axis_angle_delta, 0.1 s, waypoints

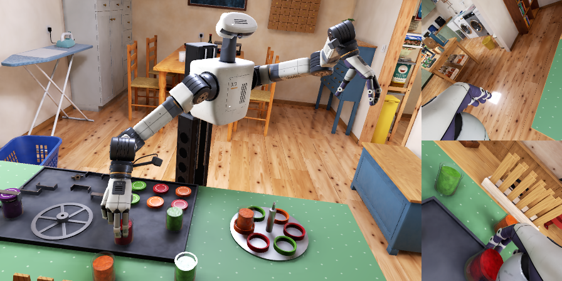R 299 -733 63, 1 -1 -100, 72 -69 1, 48, tips 15 15 124, 24 77 125, 6 78 125, -10 40 63, -21 39 57. L 629 -19 415, 0 0 -100, -100 0 0, 96, tips 15 12 123, 21 -106 124, 4 -106 125, -13 -107 122, -28 -104 102. Base. Camera 920 -1146 684, -57 71 -42, 75 65 9

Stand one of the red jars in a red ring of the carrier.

right position: 0.0 0.0 0.2; rotation: 0.78 0.47 -0.42 0.3; gripper: 3.4; thumb: 0.2 2.3 -0.4; index: -0.1 -1.1 -0.2; middle: 0.0 -1.2 -0.3; ring: 0.0 0.0 -0.2; little: 0.0 0.1 -0.2
left position: 0.0 0.0 0.0
base: 0.0 0.0 0.0
